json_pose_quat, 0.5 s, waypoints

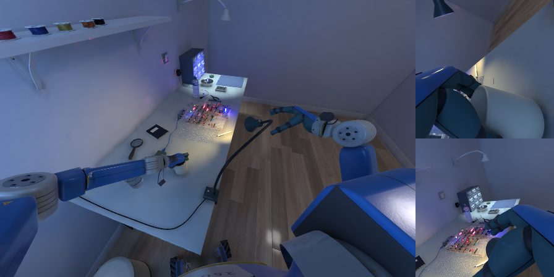R 479 -380 407, 47 69 -54, 86 -49 12, 96, tips 15 -12 123, 21 106 124, 4 106 125. L 621 13 83, 44 -4 -90, -27 95 -18, 73, tips 16 -1 125, 21 -89 125, 4 -89 125. Base. Camera 133 -22 742, 68 -18 -71, -26 -97 0
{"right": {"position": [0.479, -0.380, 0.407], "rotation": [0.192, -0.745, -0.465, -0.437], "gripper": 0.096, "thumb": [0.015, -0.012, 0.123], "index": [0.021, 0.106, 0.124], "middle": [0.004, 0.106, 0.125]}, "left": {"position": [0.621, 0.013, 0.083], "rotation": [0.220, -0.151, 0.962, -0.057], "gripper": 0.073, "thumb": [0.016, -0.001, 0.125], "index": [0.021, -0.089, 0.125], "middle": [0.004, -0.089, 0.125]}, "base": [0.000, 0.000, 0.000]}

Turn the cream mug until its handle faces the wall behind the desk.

{"right": {"position": [0.479, -0.380, 0.408]}, "left": {"position": [0.621, 0.015, 0.075], "rotation": [0.211, -0.050, 0.973, -0.078], "gripper": 0.058, "thumb": [0.015, -0.029, 0.123], "index": [0.020, -0.072, 0.125], "middle": [0.004, -0.081, 0.124]}}
